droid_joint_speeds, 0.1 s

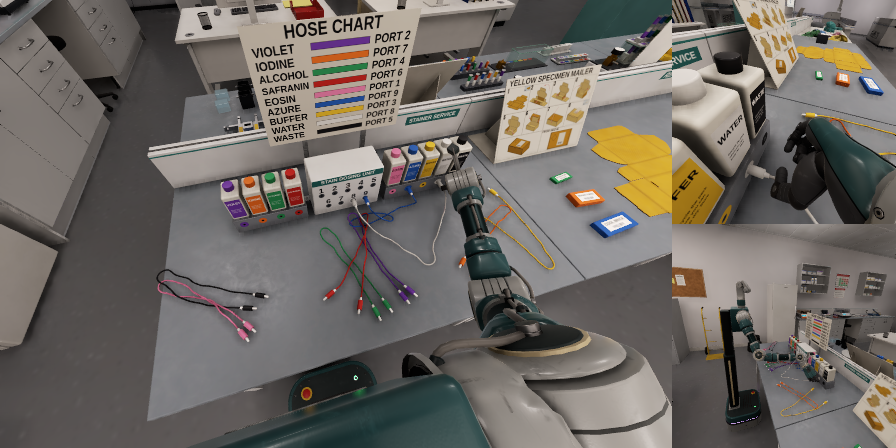R joints 18 34 7 68 -3 -58 92, 582 -568 875, 51 1 -86, 0 -100 -1, 13, tips 17 28 106, 18 67 108, 6 44 72, -10 41 63, -22 40 56. Torso joints 803. Base. Head -15 56. Camera 123 -23 1512, 54 -14 -83, -26 -97 0

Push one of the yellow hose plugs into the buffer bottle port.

[-0.77, 0.66, 0.23, 0.08, 1.59, 0.66, -1.32, 0.87, 0.000, 0.000, 0.000, 0.000, 0.000, 0.000, 0.000, 0.000, 0.000, 0.000, 0.000, 0.000, -0.001, 0.000, 0.015, 0.000, -0.002, 0.000, -0.01, 0.00, 0.00]
